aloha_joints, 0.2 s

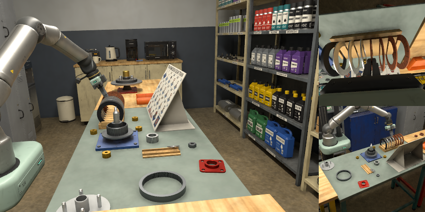R joints -76 47 -9 72 -21 53 83, 337 612 945, 42 4 -90, 0 100 4, 2. Torso joints 497. Base. Camera 474 -727 1247, 10 96 -26, 99 -11 -3
[-1.334, 0.814, -0.149, 1.249, -0.368, 0.934, 1.446, 0.02, 0.497, 0.000, 0.000, 0.000]

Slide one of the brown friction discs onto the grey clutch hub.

[-1.333, 0.794, -0.146, 1.233, -0.364, 0.969, 1.430, 0.00, 0.497, 0.000, 0.000, 0.000]
